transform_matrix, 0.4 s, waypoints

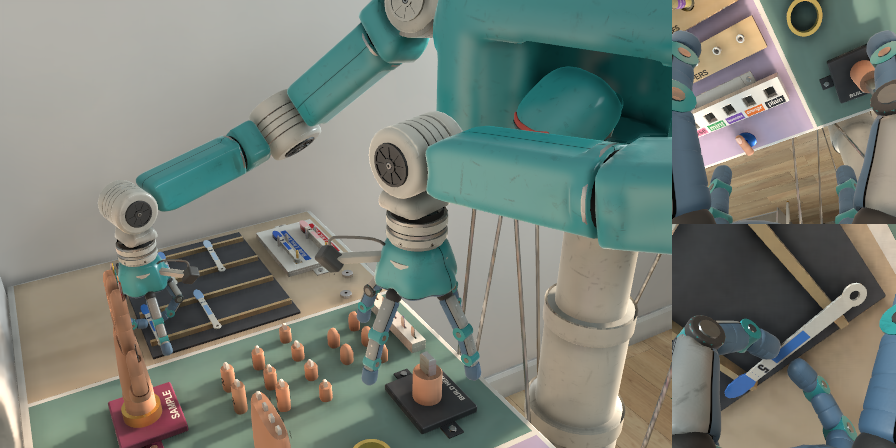R 392 -549 12, 0 1 -100, 95 -31 0, 13, tips 0 -13 111, 93 0 112, 0 13 111, -96 0 109. L 350 -46 211, 0 0 -100, 0 -100 0, 126, tips 0 73 123, 73 0 123, 0 -73 123, -73 0 123. Base. Camera 817 310 666, -62 -62 -47, -69 72 -4
right matrix: 0.312 0.950 0.000 0.392 0.950 -0.312 0.008 -0.549 0.007 -0.002 -1.000 0.012; gripper: 0.013; thumb: 0.000 -0.013 0.111; index: 0.093 0.000 0.112; middle: 0.000 0.013 0.111; ring: -0.096 0.000 0.109
left matrix: 1.000 0.000 -0.002 0.350 0.000 -1.000 0.000 -0.046 -0.002 0.000 -1.000 0.211; gripper: 0.126; thumb: 0.000 0.073 0.123; index: 0.073 0.000 0.123; middle: 0.000 -0.073 0.123; ring: -0.073 0.000 0.123
base: 0.000 0.000 0.000

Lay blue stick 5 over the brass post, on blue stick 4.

right matrix: 0.311 0.951 0.000 0.392 0.950 -0.311 0.008 -0.549 0.008 -0.002 -1.000 0.010; gripper: 0.007; thumb: 0.000 -0.008 0.111; index: 0.096 0.000 0.109; middle: 0.000 0.008 0.111
left matrix: 1.000 0.000 -0.001 0.350 0.000 -1.000 0.000 -0.046 -0.001 0.000 -1.000 0.211
